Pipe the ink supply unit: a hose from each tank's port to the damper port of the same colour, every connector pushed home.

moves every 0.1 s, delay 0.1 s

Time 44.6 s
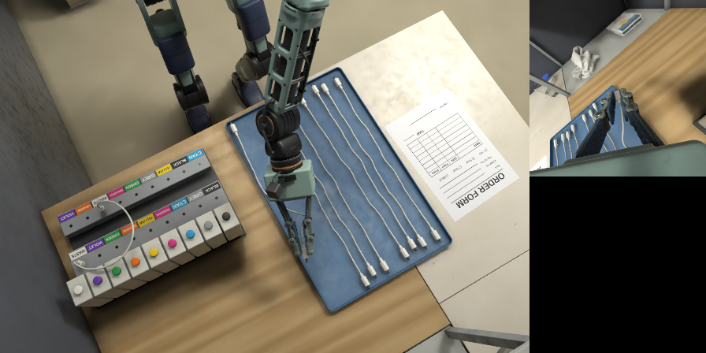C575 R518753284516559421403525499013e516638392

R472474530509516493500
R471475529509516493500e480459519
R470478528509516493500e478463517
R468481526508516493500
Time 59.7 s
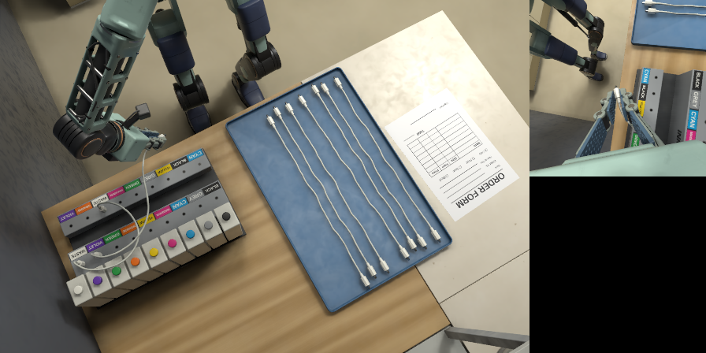C575 R435761343522593528580500440012e464635372

R480484491490488510500
R480485491490488510500
R479486491490488509500
R479487491489488508500e505483512
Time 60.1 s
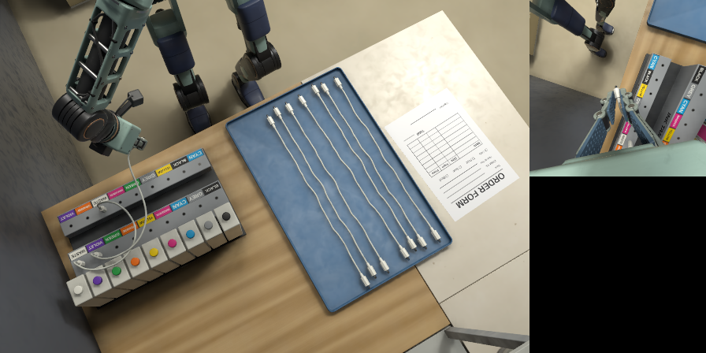C575 R426754340503599516589504455012e468626378

R478489491489488507500
R479491490489488507500
R478493489488488506500
R478495490487488505500
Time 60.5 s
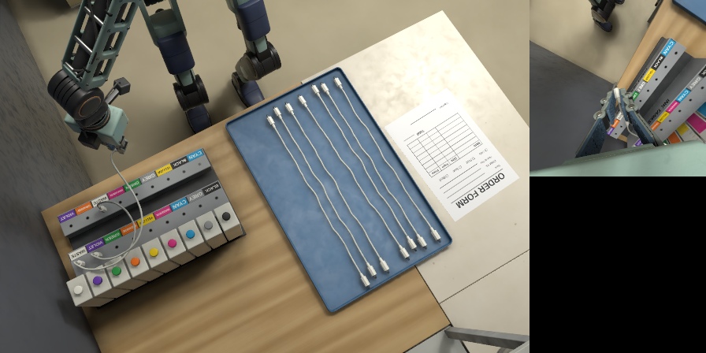C575 R417750336492600501595507470012e467620382

R479498490486487503500
R479501490486487502500
R478504490487488500500
R479506491487488499500e437496519
